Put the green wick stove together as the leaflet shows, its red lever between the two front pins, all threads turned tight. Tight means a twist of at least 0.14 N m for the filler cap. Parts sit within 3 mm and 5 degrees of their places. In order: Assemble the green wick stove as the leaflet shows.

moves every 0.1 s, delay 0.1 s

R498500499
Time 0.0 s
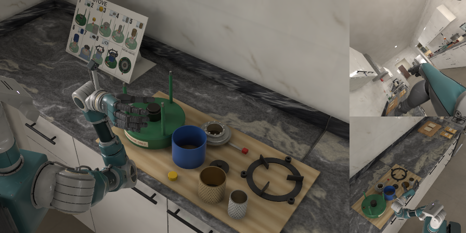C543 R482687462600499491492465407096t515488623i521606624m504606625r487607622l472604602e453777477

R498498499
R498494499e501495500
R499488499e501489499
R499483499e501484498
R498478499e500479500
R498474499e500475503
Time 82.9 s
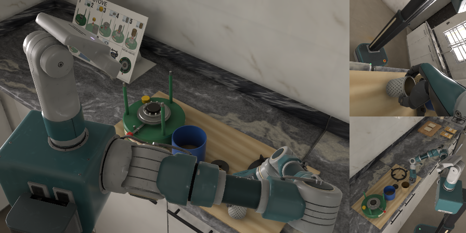C543 R550770447493596528403500476050t515513625i523578625m506577625r490540563l479539557e569678376

Rt501523496i499487498m500487496r500500497l501500498
Rl500500498
Rm499487497r500500497l500500498
Rr500500497l500500498
hold
Rm500488497r500501497l500501498
hold
R499500500
Rr500501499l500501499
hold
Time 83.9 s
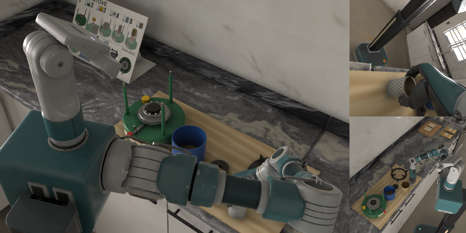C543 R550770447493596528403500476049t515513625i523578625m506576625r490541557l478541552e569678376

hold
R499488499r499501499l500501499
R499475499
R498461501
R495453503
R492447508
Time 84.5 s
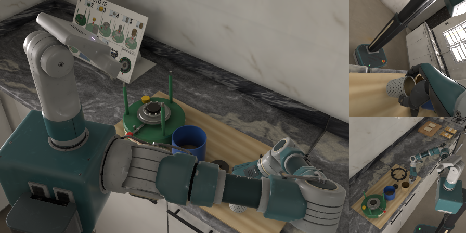C543 R550759447493596528403500476049t515513625i523578625m506576625r490542556l478542551e569674374

R489447512
R485450518500500500500
R482453523
R478458529
R475463533
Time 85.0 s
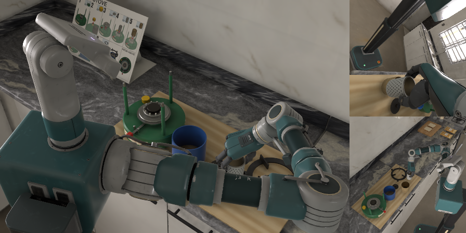C543 R542731458493596528403500476049t515513625i523578625m506576625r490542556l478542551e569671374

R472470537e504521534
R471475539500500499500
R469479542
R468483542
R467484543
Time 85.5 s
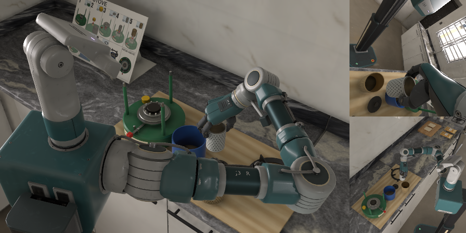C543 R528719478493596528403500476049t515513625i523578625m506576625r490542556l478542551e570683397

R467485543
R467486543
R468486542e485503549
R468485542
R467485542
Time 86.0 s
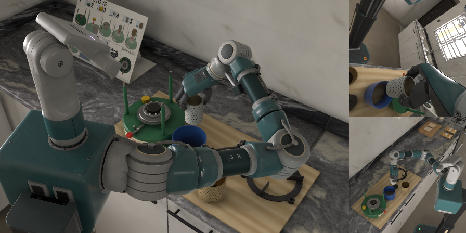C543 R513713498493596527403500476049t515513625i523578625m506576625r490542556l478542551e564687419

R467486543
R467486543
R467488543
R467492543
R468500543e466491538
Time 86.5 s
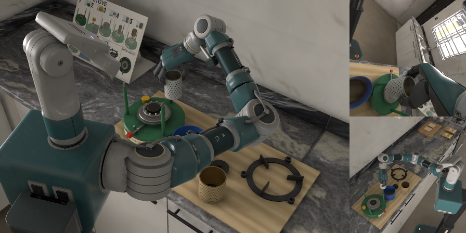C543 R495706523493596527403500476049t515513625i523578625m506576625r490542556l478542551e547684448

R468509542e465493533
R472522538
R476534532
R482545523
R488550515
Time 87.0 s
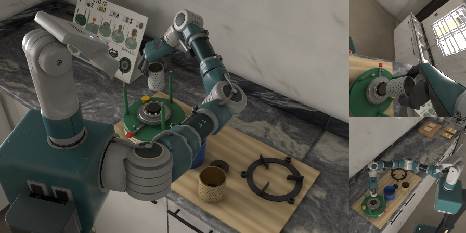C543 R482719542493596527403500476049t515513625i523578625m506576625r490542556l478542551e529685461

R494549507
R497543502501500501500
R498531500
R498520499
R498509499
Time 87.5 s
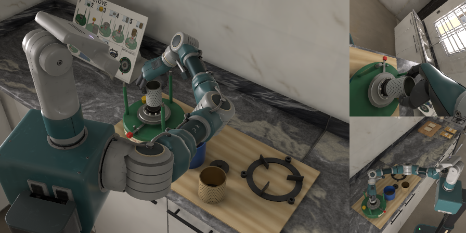C543 R480737544492596528403499476049t515513625i523578625m506576625r490542556l478542551e525693461

R498504499
R499501499
hold
hold
hold
hold
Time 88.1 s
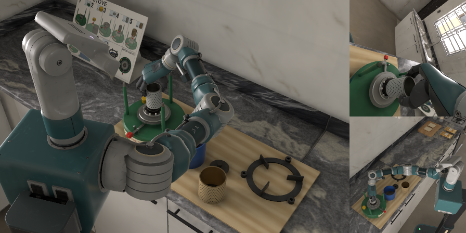C543 R480740544493596528403499476049t515513625i523578625m506576625r490542556l478542551e525694461

hold
R498499498t500523496i499489499r500501500
hold
R498499498
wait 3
R497503499499500500500
R496507499497500500500
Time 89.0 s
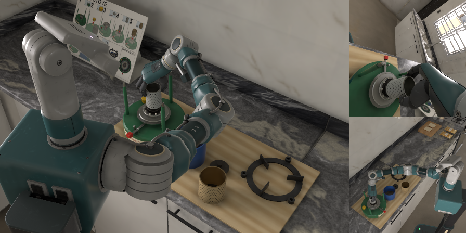C543 R480740544493596528403499476049t514513625i523578626m506577625r490543556l478542551e525695461

R496510499
R498510499e496499502
R499509498
R500507499
R499505498
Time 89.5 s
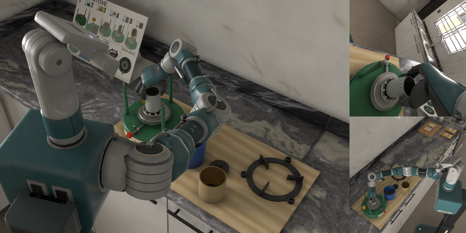C543 R480744544493596525403499476049t514513625i523578626m506577625r490543556l478542551e523695462

hold
Rt503523496i499489498
hold
Rt502517498i499492499m500491498
Rt500506500i500497500m500497500
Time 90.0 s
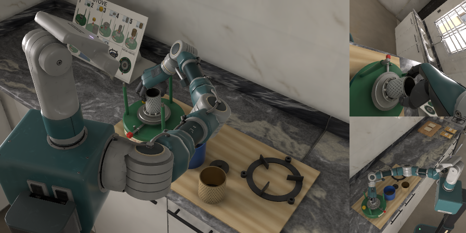C543 R480745544492596525403499476049t514512624i523577625m506576625r490543556l478542551e523695462

Rt499500500i500501500m500501500
Rt499499500i500502500m500502500
Rt500499500i500502500m500502500
Rt500498500i500502500m500502500
Rt500495500i500506500m500507500r500499501l500499501
R498499499t501495500i500507500m500508500r500499502l500500503
Rt501498500i500505500m500506500r500498506l500499504
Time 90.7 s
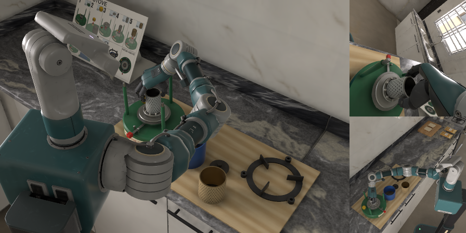C543 R480746544493596525403499476063t514506625i523584626m506584626r490542557l478541552e523696462

Rt501501500r500499504l501498506
R499497499t501501500i500501500m500501500r500497504
R499488499r500498503l501499502
R499477499t500499500i500502500m500502500r500499503l500500502
R498464498
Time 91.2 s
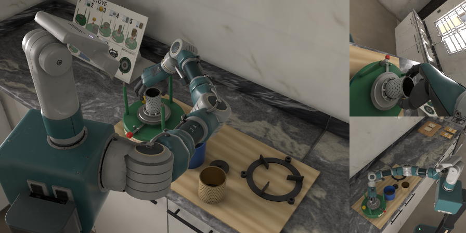C543 R480741544492596525403499476065t515507625i523587626m506587626r490539563l478540558e524694462

R500457496t500498500i500502500m500502500
R507459485r500501501l501500501
R516471472t500496500i500503500m500503500r500501501
R524485461i500503500r500501501l501499501e540501471
R527495456501500500500t500497500i500503500m500503500r500500501
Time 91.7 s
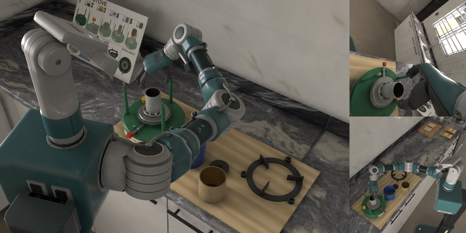C543 R484725537493596526403499476071t515504625i524590626m506590626r490540565l479540559e532690459

R527502454t500497500i500503500m500503500r500500501
R526505454t500497500i500503500m500504500
R526506455t500497500i500503500
R526507455t500497500i500503500m500503500
R527507455500500500500t500497500i500503500m500503500
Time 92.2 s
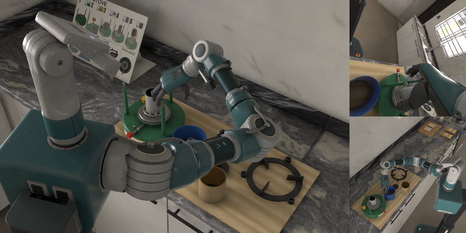C543 R500726512493596527403499476082t515498625i524595626m506595626r490540566l479539560e554694434

R527508455t500497500i500503500m500503500e525497454
R527508455
R526508455t500497500i500503500m500503500
R526510455
R526512456t500497500i500503500m500504500
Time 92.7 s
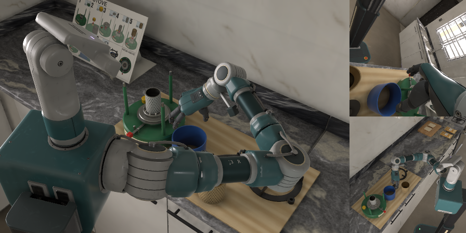C543 R514730491493596528403500476090t515494625i524599626m506599626r490540566l479539560e564692414

R526516457t500497500i500503500
R524520459500500500500t501497499i500503499m500504499
R522527462t501497499
R519532466t500497499i500503499m500504500
R514536474500499500500
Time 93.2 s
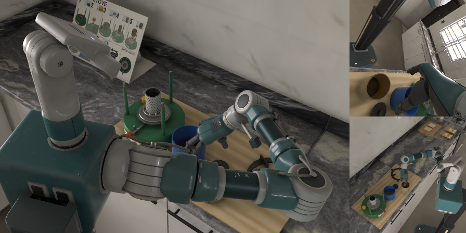C543 R528743469493596528403500476096t515490624i524600626m506604625r490540566l479539560e569684387

R509536484
R504528492i500504499
R500518497
R498509498
R498504499
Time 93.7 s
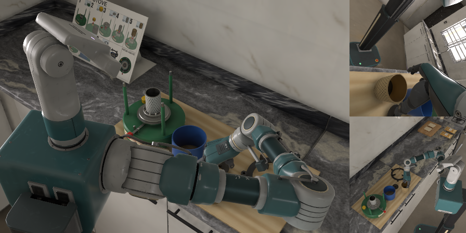C543 R531756465493596528403500476096t515488623i524606624m506606626r490540566l479539560e569685384

hold
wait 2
R499500499501500500500
hold
R499499499
hold
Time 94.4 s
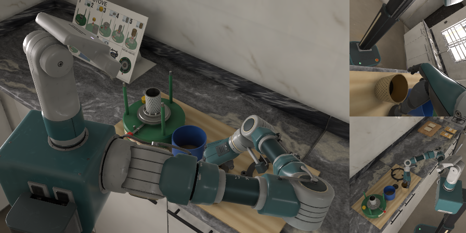C543 R531756464493596529403500476096t515488623i524606624m506606626r490540566l479539560e569685384

hold
hold
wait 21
R498507499500501499500
R498515500
R498521500
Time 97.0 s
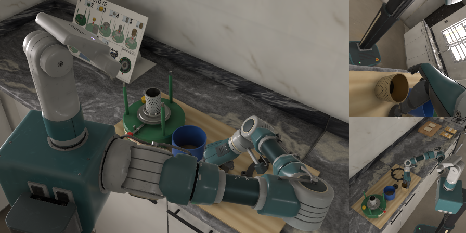C543 R531758464494596529403501476096t515488623i524606624m506606626r490540566l479539560e569686384

R499521500e499506505
R499518499
R499512499
R498507499
hold
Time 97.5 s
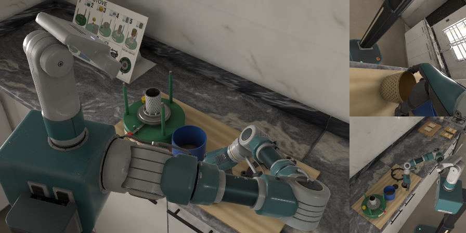C543 R531767465494596529403501476096t515488623i524606624m506606626r490540566l479539560e568689386

R499500499
Rt500507501i500494501m500497499
Rt500513501i500488501m500492499
Rt500516501i500485501m500488500
Rt500508500i500489500m500487500
Rt500504501i500498501m500499501
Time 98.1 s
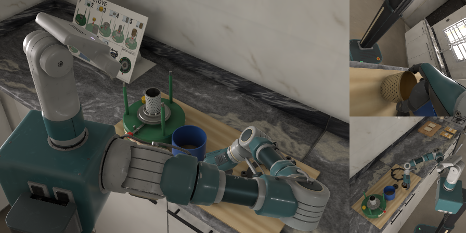C543 R531767465494596529403501476083t515499624i524596625m506596625r490540566l479539560e568689386

Rt500513502i499494502m500497501r500501498l500500498
Rt501523501i499490502m500494501r500500497l501500497
Rt501524500i499488501m500491500
Ri499487501r500500497l501500497
Rm500490500r500500497
Rl500500497
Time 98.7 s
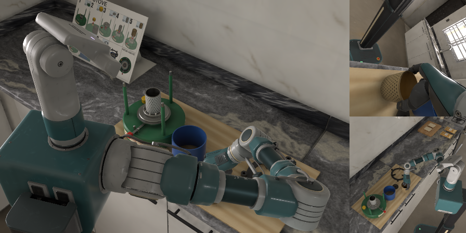C543 R531767465494596529403501476081t515500625i524596625m506597626r490540562l479539556e568689386

Rr500500497
hold
Rr500501497l500501498
hold
hold
R499500500t502522500r500501498l500501499
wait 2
R499489500r499501499l500501499
R498476501
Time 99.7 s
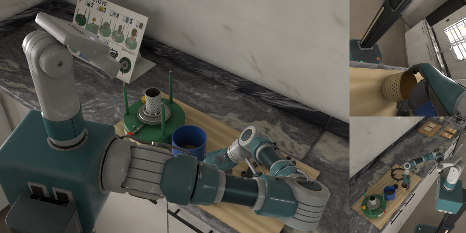C543 R531767465494596529403501476081t515500625i524596625m506597626r490541556l478541552e568689387

R497462503
R494454505
R492449509
R490449514
R487451519
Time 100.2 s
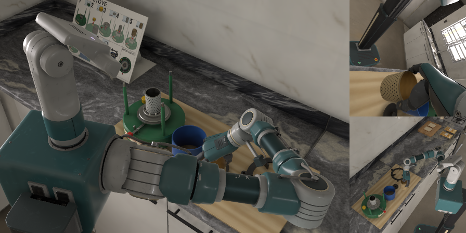C543 R530748467494596529403501476081t516500625i524596625m506596626r490542556l478541551e569684385

R483454523
R480458528e499504531
R478462532
R476467535
R475471537
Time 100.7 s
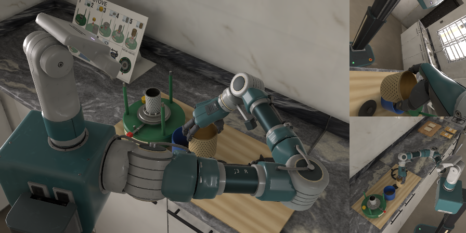C543 R520724482493596528403500476081t516500625i524596625m506596626r490542556l478541551e568687404

R474475539
R472477541
R471479541t500522500i498487501m500491499r500501500
R471479541
R472479541
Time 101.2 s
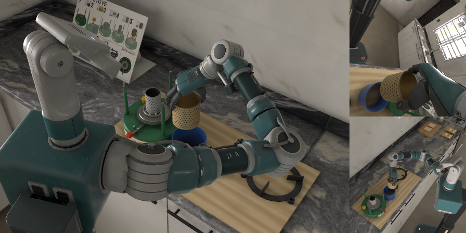C543 R508713501493596528403500476081t516500625i524596625m506596626r490542556l478541551e561688424

R472479542
R472481542e472486543
R471484542e469484542
R470488543e466487538
R470496543e462488538
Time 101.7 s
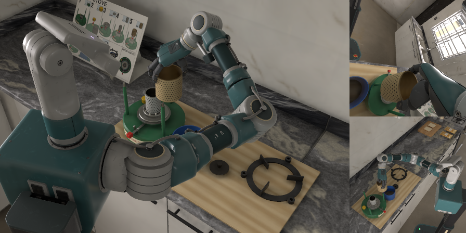C543 R494704523493596528403500476081t515500625i523596625m506596625r490543556l478542551e547682448

R472508541
R475520536
R482531525
R489535514
R496529505
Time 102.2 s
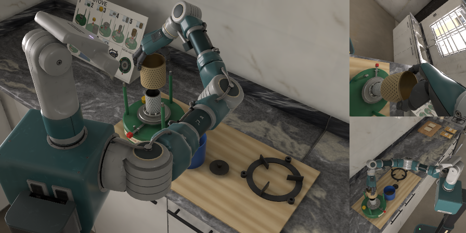C543 R481710542493596528403500476081t515500624i523596625m506596625r490543556l478542551e529680463

R498519501
R499509499
R498505499
hold
hold
